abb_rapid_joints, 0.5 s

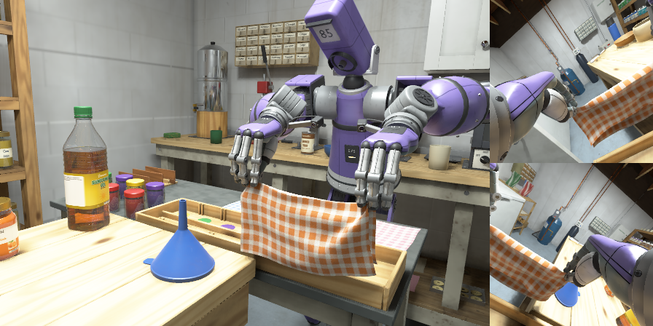R joints 100 1 -54 56 13 -61 46, 763 28 186, 41 2 -91, 91 4 41, 0, tips 15 37 124, 23 48 125, 5 47 126, -13 47 122. L joints 121 41 -98 71 50 -36 53, 762 239 185, 41 -1 -91, -91 2 -41, 0, tips 16 -43 122, 21 -57 125, 4 -53 124, -12 -51 121. Torso joints 415. Base. Camera 1295 364 333, -82 -54 -18, -55 83 3
T_ROB_R: MoveAbsJ [100.0,0.8,-53.6,56.4,12.7,-61.3,45.9], vmax, fine, tool0;
T_ROB_R: g_MoveTo 0.0;
T_ROB_R: Set_thumb [15.0,36.6,124.0];
T_ROB_R: Set_index [22.8,47.6,124.8];
T_ROB_R: Set_middle [4.7,46.7,125.6];
T_ROB_R: Set_ring [-12.7,47.0,121.6];
T_ROB_L: MoveAbsJ [121.3,40.9,-98.3,70.9,50.0,-36.3,53.0], vmax, fine, tool0;
T_ROB_L: g_MoveTo 0.0;
T_ROB_L: Set_thumb [16.1,-43.3,122.2];
T_ROB_L: Set_index [21.5,-56.6,124.9];
T_ROB_L: Set_middle [4.2,-52.7,124.3];
T_ROB_L: Set_ring [-12.3,-50.7,121.2];
Set_torso [414.7];
Set_base [0.0,0.0,0.0];

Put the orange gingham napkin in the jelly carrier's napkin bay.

T_ROB_R: MoveAbsJ [98.1,1.0,-54.5,55.5,11.5,-58.8,47.1], vmax, fine, tool0;
T_ROB_R: Set_thumb [16.6,51.2,118.9];
T_ROB_R: Set_index [20.3,38.5,121.0];
T_ROB_R: Set_middle [4.5,42.0,122.9];
T_ROB_R: Set_ring [-12.7,46.4,121.8];
T_ROB_L: MoveAbsJ [118.5,40.3,-97.8,70.3,46.4,-35.0,55.6], vmax, fine, tool0;
T_ROB_L: g_MoveTo 0.5;
T_ROB_L: Set_thumb [16.9,-51.6,119.1];
T_ROB_L: Set_index [20.7,-48.7,121.9];
T_ROB_L: Set_middle [4.7,-50.3,122.9];
T_ROB_L: Set_ring [-12.3,-51.1,121.2];
